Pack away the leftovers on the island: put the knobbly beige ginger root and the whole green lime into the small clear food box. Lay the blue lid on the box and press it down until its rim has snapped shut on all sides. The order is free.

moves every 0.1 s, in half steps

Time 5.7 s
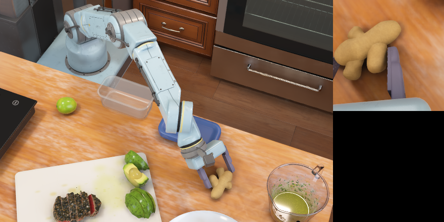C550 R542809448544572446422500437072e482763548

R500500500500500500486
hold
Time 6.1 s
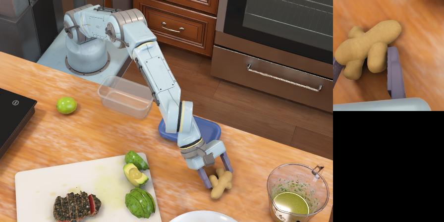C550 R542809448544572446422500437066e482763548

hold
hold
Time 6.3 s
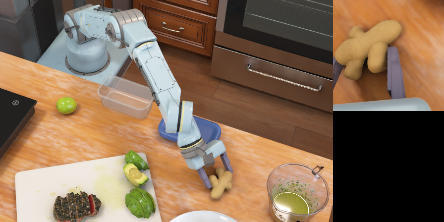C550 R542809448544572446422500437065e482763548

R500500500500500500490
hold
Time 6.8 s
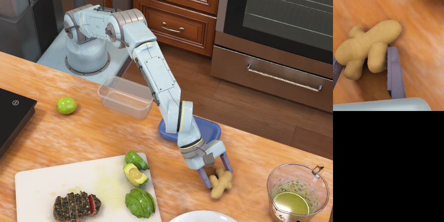C550 R542809448544572446422500437065e482763548

R495474504501506502500
R488444510503514503500
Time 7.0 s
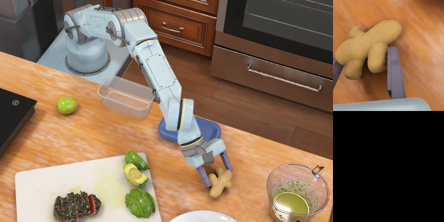C550 R541806448541573445420500440065e483763549

R478422525505518503500
R466424538505522503500
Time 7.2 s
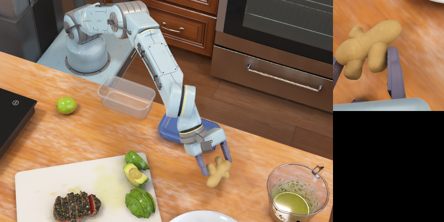C550 R538797451536574444416500446065e484759552

R461446543507526504500
R460470546509532503500
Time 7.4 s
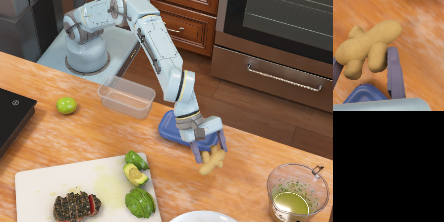C550 R534792456529576443411500455065e484754559

R450490555510534505500e517458570
R438492571510536505500e524456587
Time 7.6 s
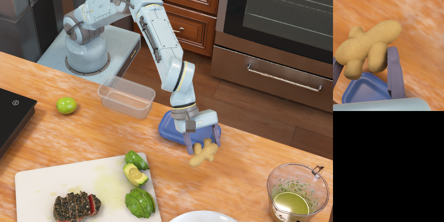C550 R528791463520579442406500467065e486749566

R435492576509536503500e527462590
R434494577511536503500e527470588
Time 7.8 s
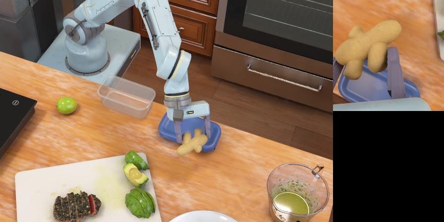C550 R520790471512581443402500480065e489744576

R437496576511534501500e531480580
R440496571511532501500e537492574
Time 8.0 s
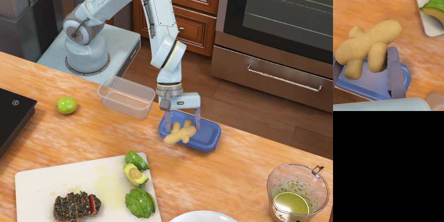C550 R514790479505583445400501492065e492742585

R441494573511532501500e539500572
R438494578511534501500e541504571
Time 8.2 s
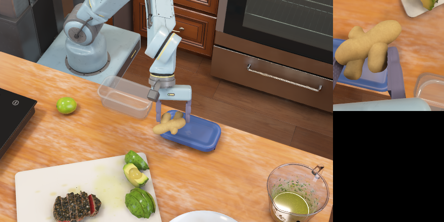C550 R507789487498585448400501505065e495741593

R438494578511534501500e539510566
R436496578510534499500e537514560
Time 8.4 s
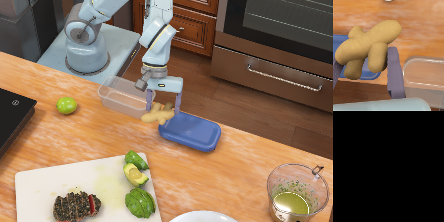C550 R499788496492587452402500518065e499742600

R437496580510534499500e534516557
R437494580512536498500e534518550
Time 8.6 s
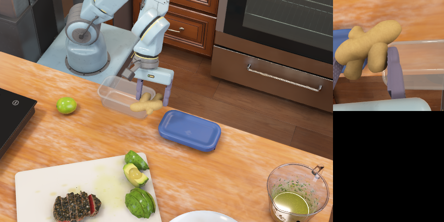C550 R492788505487589457405500531065e503743607

R438494578511536496500e541530540
R440496577510534497500e547540532
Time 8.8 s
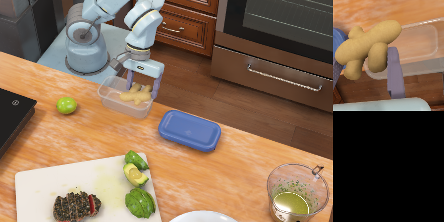C550 R485787513483591462410501543065e507746611

R448496570510530497500e544540522
R461496552508522498500e532532509
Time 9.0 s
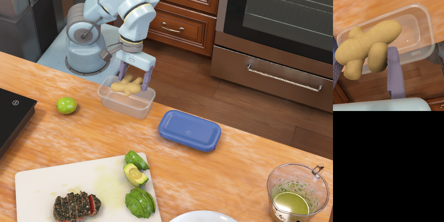C550 R480786520480592467415501552065e511750614

R476498530504514499500e520520504
Re510508499
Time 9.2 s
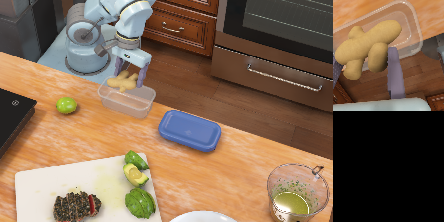C550 R478786523479593469417501556065e513752615

hold
R500502500
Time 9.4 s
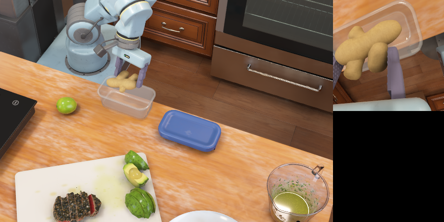C550 R478786523479593469417500556065e514753615

hold
R493514504e510512497
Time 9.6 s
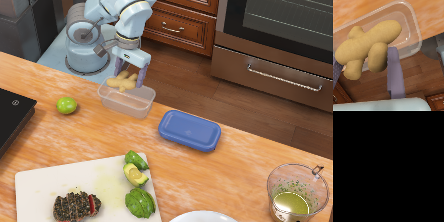C550 R478787523479593469417500556065e514753615

R484534509e525530492
R485550507e539548484
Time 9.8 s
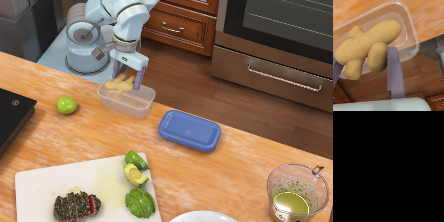C550 R476791524479593469417500556065e517756614

R491558505e544556478
R498558501e533546484
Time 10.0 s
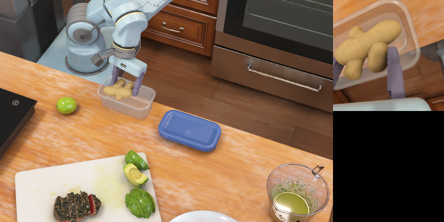C550 R475798524479593469417500556065e522762612

R500548500e519528492
R500536500e511518496
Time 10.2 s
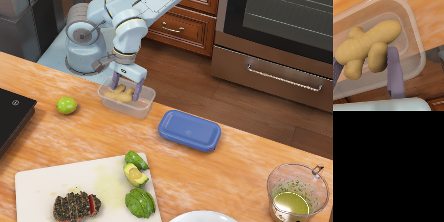C550 R475803524479593469417500556065e524766611

R500528500500500500510e508514498
R500518500500500500506e506508498
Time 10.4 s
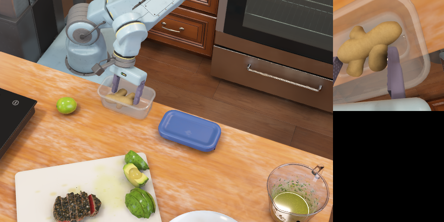C550 R475806524479593469417500556072e525767611

R500506500
hold
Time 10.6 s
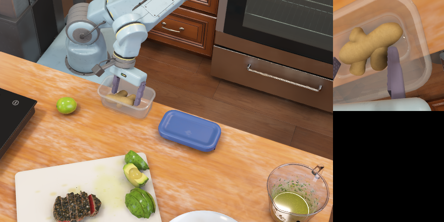C550 R475806524479593469417500556071e525767610

hold
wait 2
R500472500
